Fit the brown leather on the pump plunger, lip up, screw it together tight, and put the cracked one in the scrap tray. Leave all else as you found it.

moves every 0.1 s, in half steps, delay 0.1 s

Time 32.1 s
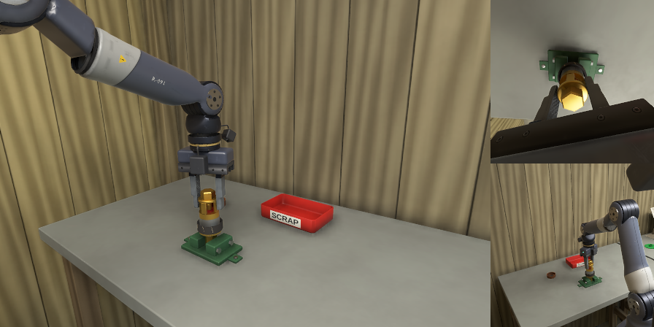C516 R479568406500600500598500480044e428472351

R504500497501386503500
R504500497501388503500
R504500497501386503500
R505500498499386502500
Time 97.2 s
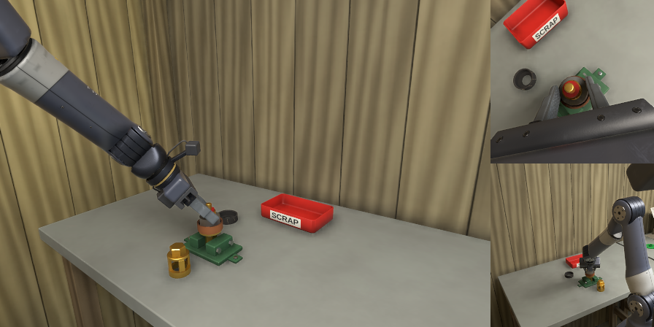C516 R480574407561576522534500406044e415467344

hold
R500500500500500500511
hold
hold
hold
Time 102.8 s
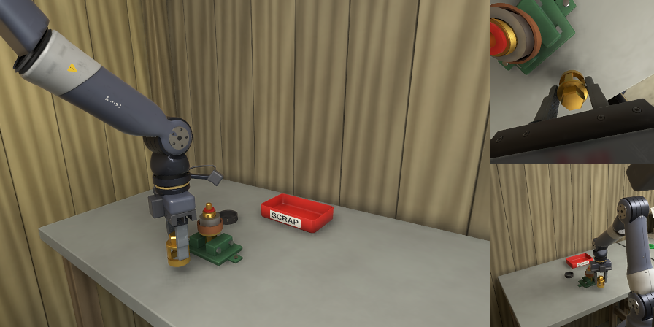C516 R465581386500600500551500414044e421468341

R502424501500496500500
R506428510
R514430520500496500500
R525442535500496500500
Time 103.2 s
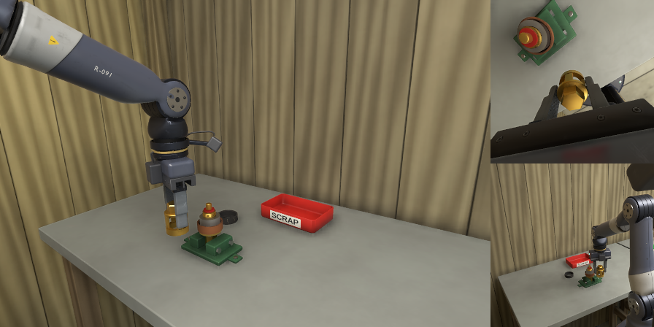C516 R466565387500600500553500415044e414465335

R534458548500496500500
R543474561500496500500
R547486568500496500500
R540504555500496500500
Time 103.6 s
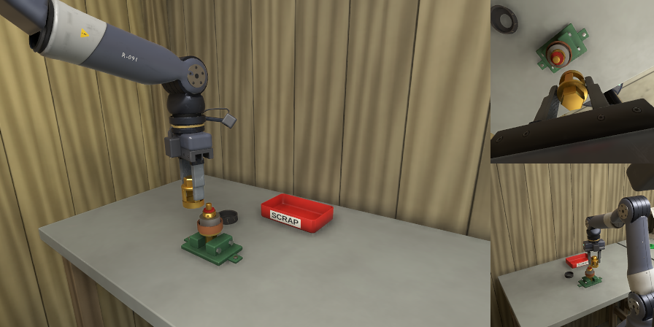C516 R474557399500600500556500417044e419467340

R528516538
R515524519502498501500
R505526507
R500518500
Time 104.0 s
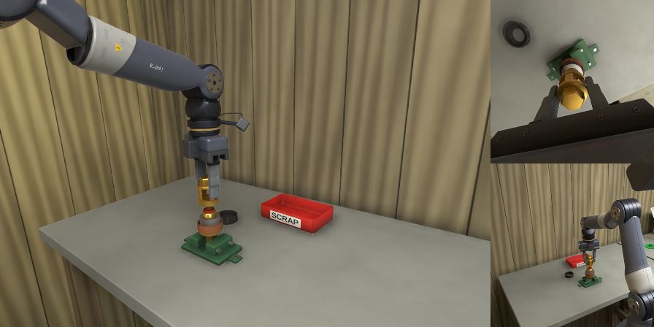C516 R479562406499600500558500418044e426471348

hold
hold
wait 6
R496496498
R496498498
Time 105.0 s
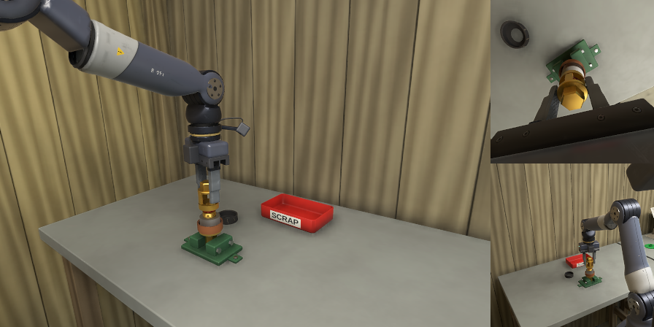C516 R479563406500600500558500418044e427472349

R499502497
R499506497
R499508497
R498506499
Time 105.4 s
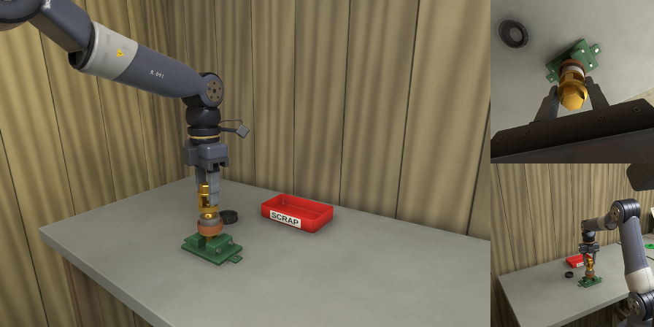C516 R478565406500600500558500418044e427472349

R500506500
R498506499
R499506497
R500504500
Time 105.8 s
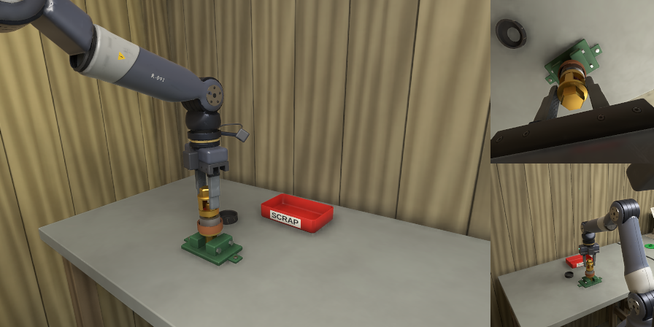C516 R479567406500600500558500418044e427472350

R498496499
hold
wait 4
R498496499500546500500
R498496499499592497500
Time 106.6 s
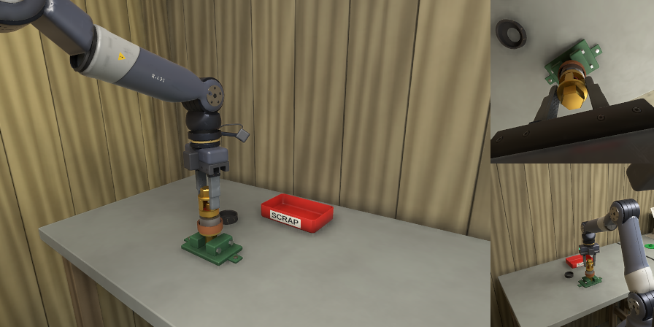C516 R479567406500600500558500418044e427472350

R498496499499610497500
R498496499498612499500
R498496499498614499500
R498496499498614499500
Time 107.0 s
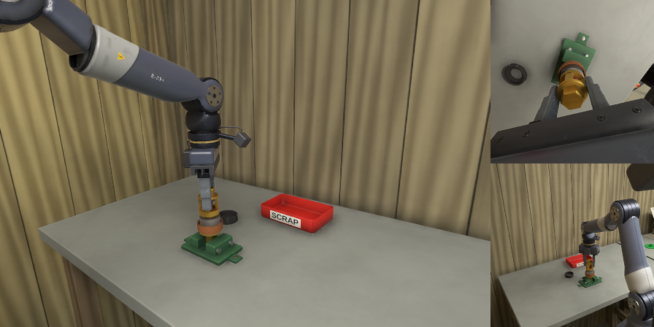C516 R479567406500600500488500401044e427472350

R498496499498612499500
R498496499498614499500
R497496501500614500500
R497496501500614500500
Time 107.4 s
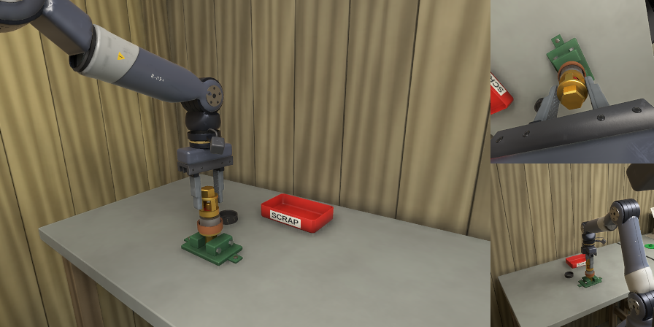C516 R479567406500600500418500443044e427472350

R497496501500612500500
R498496499499612497500
R500496500499614497500
R500496500499614497500
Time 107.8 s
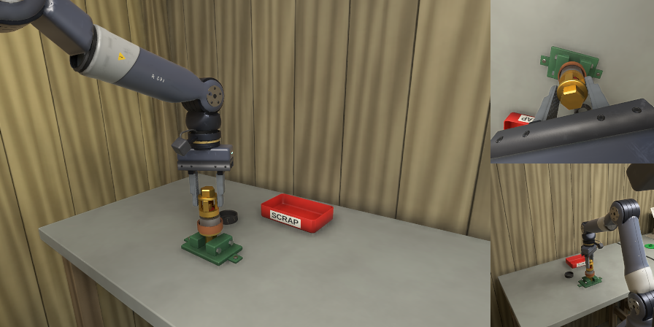C516 R479567406500600500403500523044e427472350

R500496500499612497500
R500496500499612497500
R500496500499612497500
R500498500499612497500
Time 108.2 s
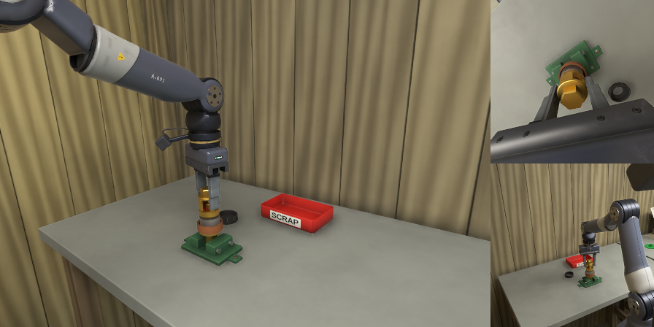C516 R478567406500600500452500588044e427472350

R500498500498612499500
R500498500498612499500
R500498500498612499500
R498498499498612499500
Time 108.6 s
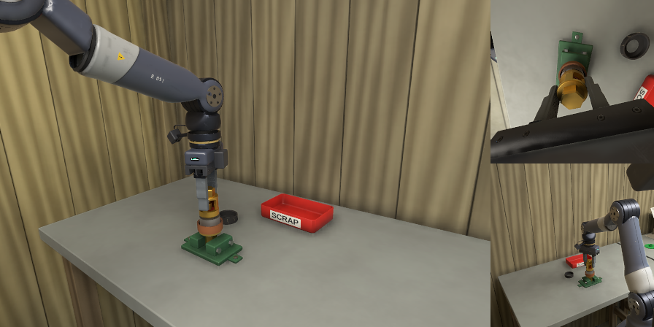C516 R478567406500600500534500594044e427472350

R498496499498612499500
R498496499498612499500
R498496499498612499500
R498496499500612500500
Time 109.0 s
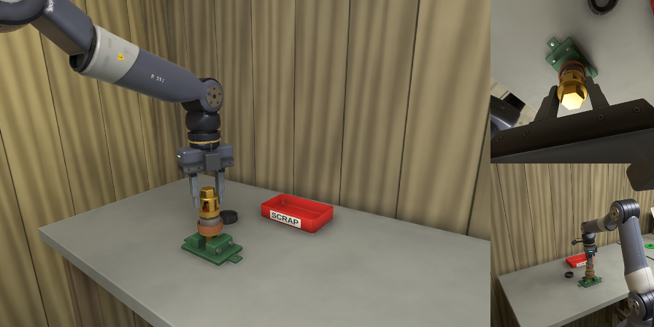C516 R479567406500600500592500538044e427472350

R498496499501612498500
R498496499499604497500
R498496499498566499500
hold
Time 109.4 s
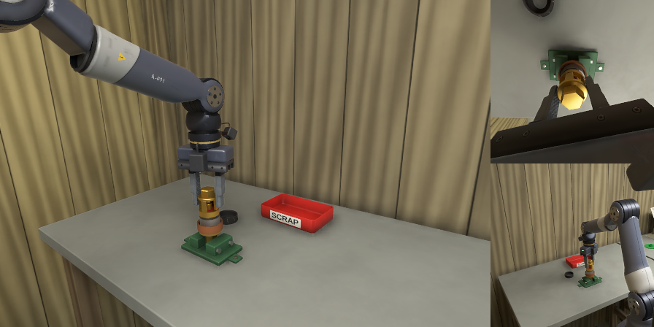C516 R479567406500600500591501459044e427472350

hold
hold
R498500499501454498510
R498500499501406498507
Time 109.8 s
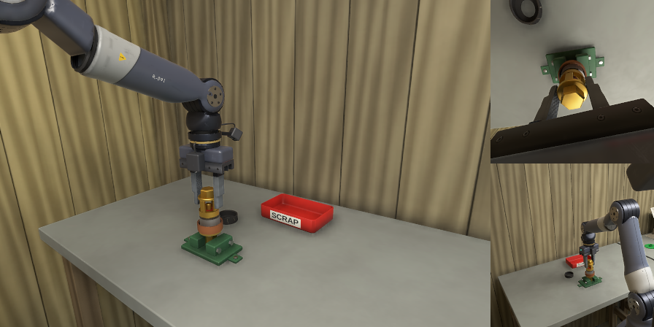C516 R479567406499600500586501449044e427472350

R499498497500388500500
R501498498499388502500
R501500498501388503500
R501500498501388503500
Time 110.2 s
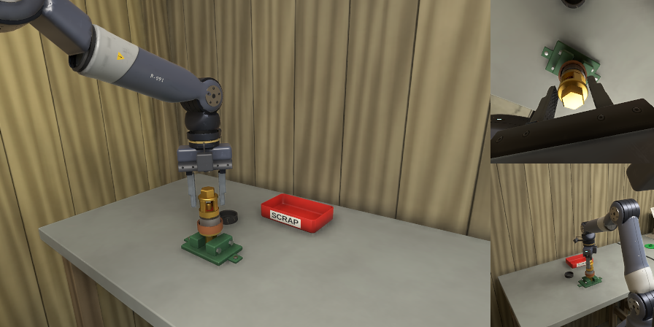C516 R478567406500600500598500522051e427472350

R499500497502388501500
R498500499500388500500
R500498500500388500500
R501498498501388503500
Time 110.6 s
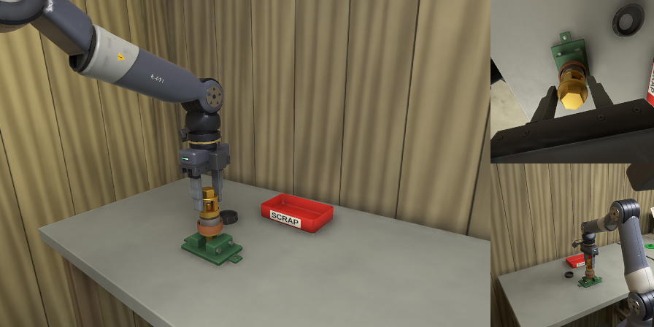C516 R478567406500600500549500587051e427472350

R501500498501388503500
R501500498500390500500
R498498499500388500500
R498498499502386501500
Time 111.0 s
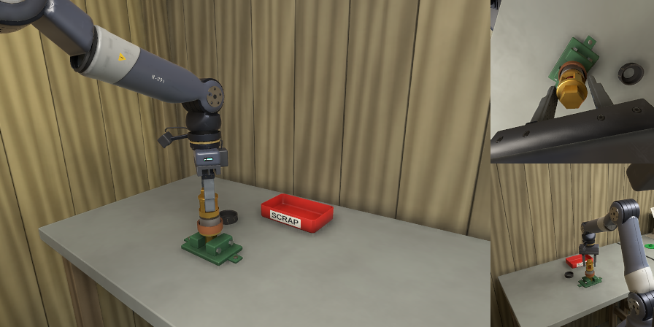C516 R479567406500600500469500595051e427472350

R501500498501386503500
R501500498499390502500
R501498498500388500500
R498498499502386501500
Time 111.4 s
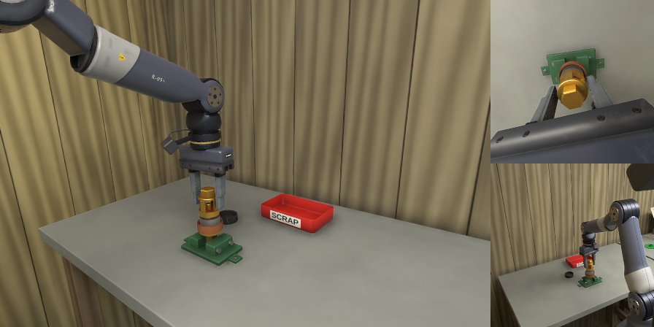C516 R479567406500600500408500540051e427472350

R499498497502386501500
R501500498500388500500
R501500498500388500500
R500500500499388502500
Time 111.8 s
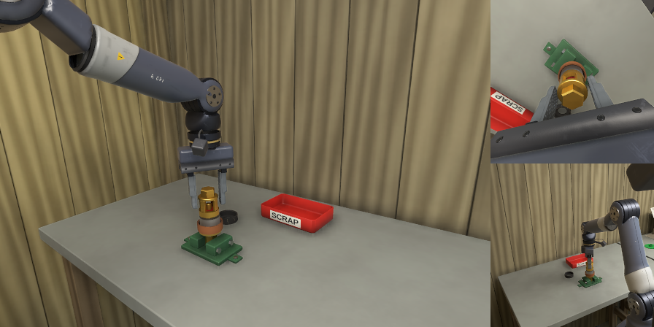C516 R479567406500600500409500459051e427472350

R498498499501388503500
R498498499502388501500
R501498498502388501500
R501500498500388500500
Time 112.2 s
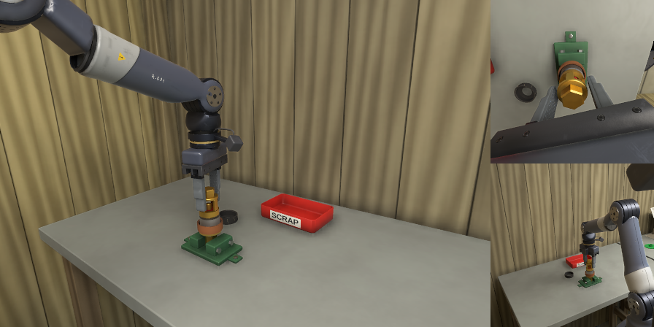C516 R479567406500600500470500405051e427472350

R501500498500388500500
R498498499500396500500
R500498500500436500500
R501500498500476500500
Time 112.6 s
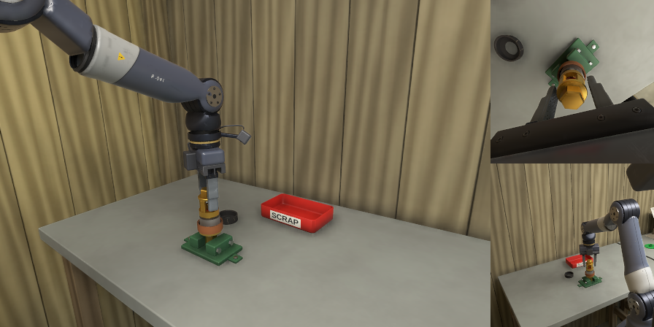C516 R479567406500600500549500413051e427472350

hold
hold
R498498499500502500487
hold
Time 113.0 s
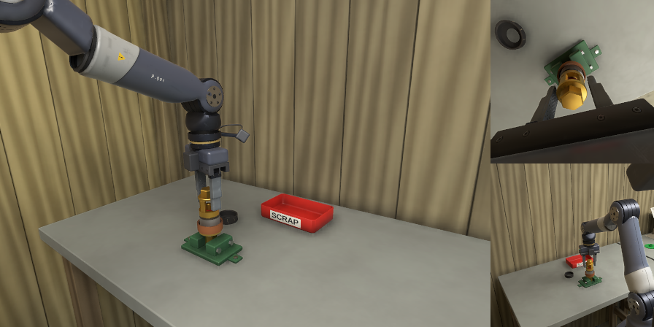C516 R479567406501600500558500418051e427472350

hold
hold
R501500498500506500500
R501500498500546500500
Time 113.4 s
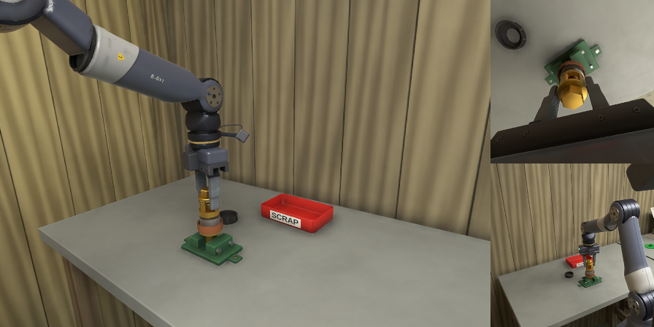C516 R479567406500600500557500418044e427472350

R501500498500588500500
R501500498500608500500
R501500498498612499500
R501500498498612499500
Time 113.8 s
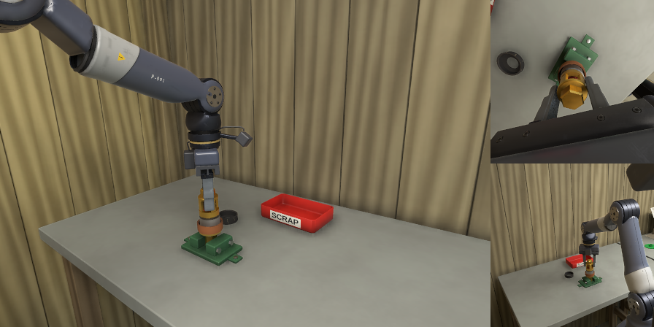C516 R479567406500600500507500400044e427472350

R501500498498612499500
R501500498498612499500
R501500498496612498500
R501500498496610498500
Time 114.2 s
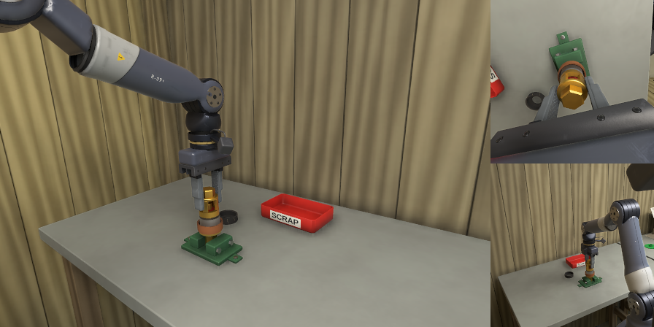C516 R479567406500600501430500428044e427472350

R501500498498612499500
R501500498500612500500
R501500498500612500500
R501500498498612499500
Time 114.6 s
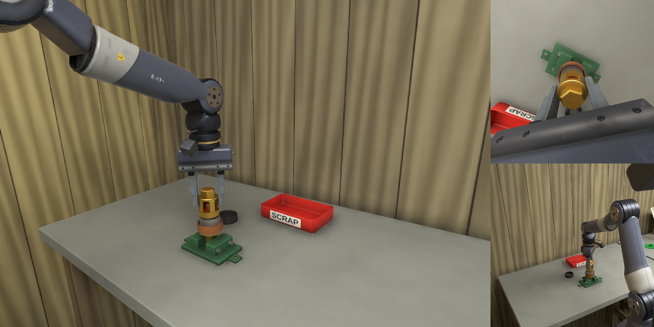C516 R479567406500600500400500503044e427472350

R501500498498612499500
R501500498499612497500
R501498498499614497500
R501498498499612497500
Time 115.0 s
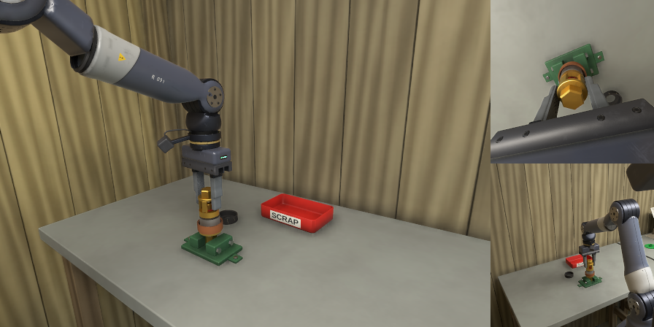C516 R478567406499600500436500576044e427472350

R501498498499612497500
R501498498498612499500
R501498498498612499500
R501498498496612498500
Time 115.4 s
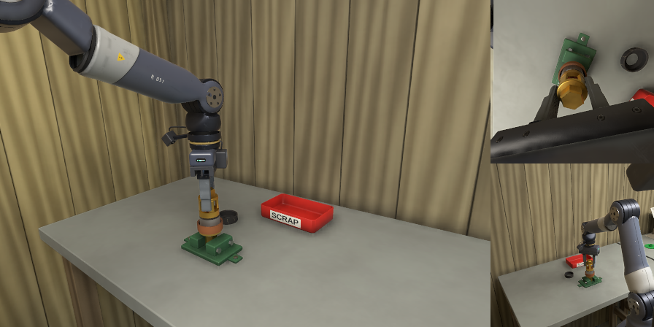C516 R478567406500600501513499599044e427472350

R501498498496612498500
R501498498498612499500
R501500498498612499500
R501500498498612499500
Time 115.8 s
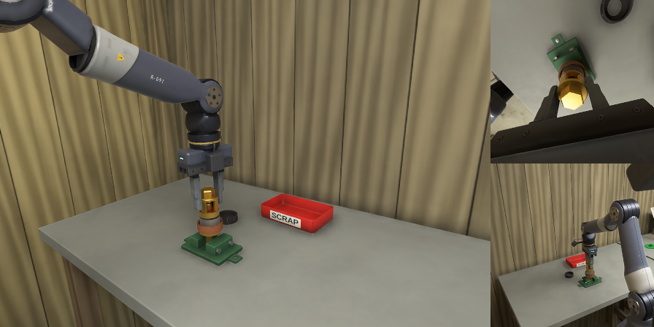C516 R479567406500600501583500556044e427472350

R501498498498614499500
R501498498498614499500
R501498498500606500500
R501498498501566498500
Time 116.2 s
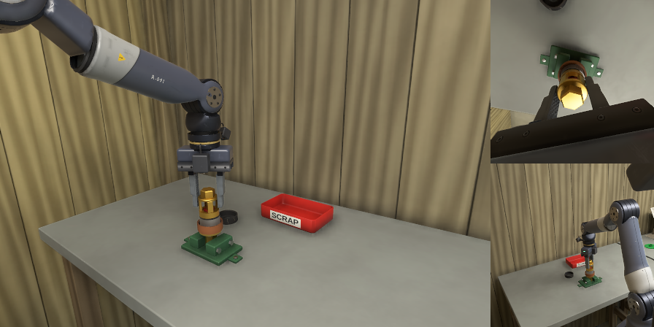C516 R479567406500600500597500476044e427472350

hold
R501498498500504500500
hold
hold
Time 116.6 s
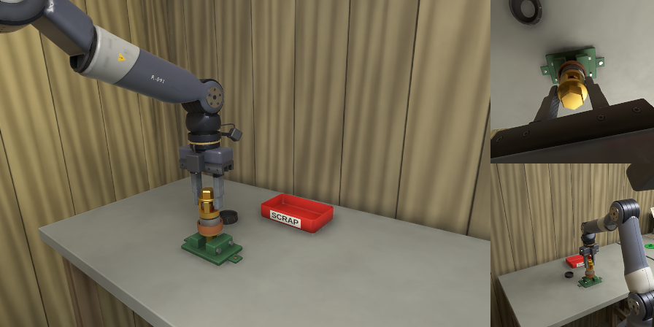C516 R479567406500600500586500449044e427472350

R501498498500452500510
R501498498500406500507
R501500498500388500500
R498500499501388503500
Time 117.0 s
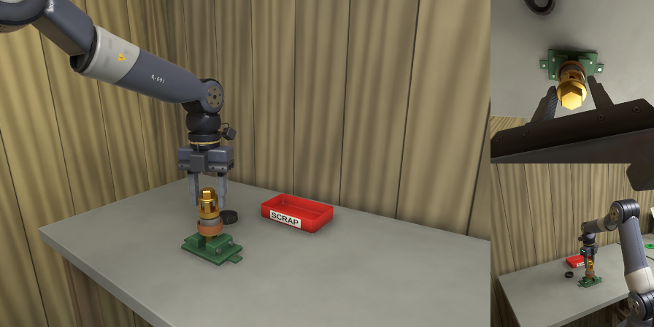C516 R479567406500600500598500480051e427472350

R498500499501388503500
R501498498502388501500
R499498497500388500500
R498500499500388500500
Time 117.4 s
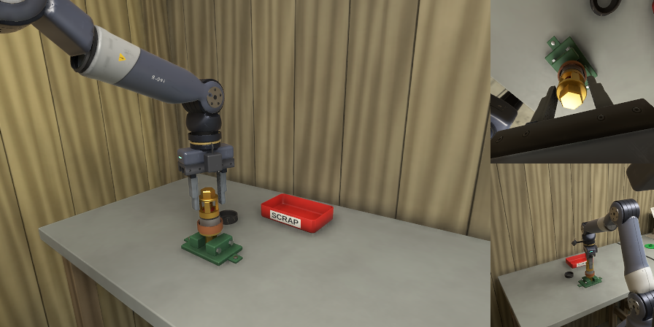C516 R479567406500600500580500560051e428472350

R498500499499388502500
R501500498501390503500
R501498498501388503500
R500498500502388501500
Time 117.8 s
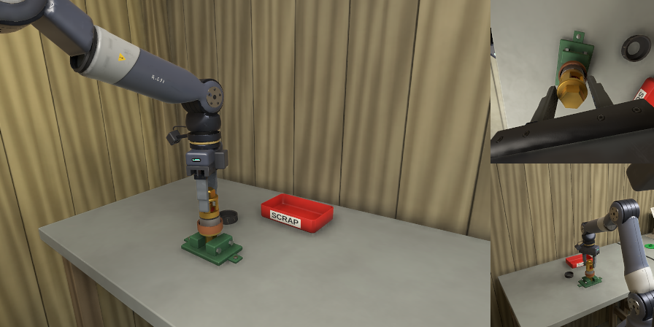C516 R479567406500600500509500600051e428472350

R498500499500388500500
R498500499500388500500
R500498500501388503500
R501498498501388503500
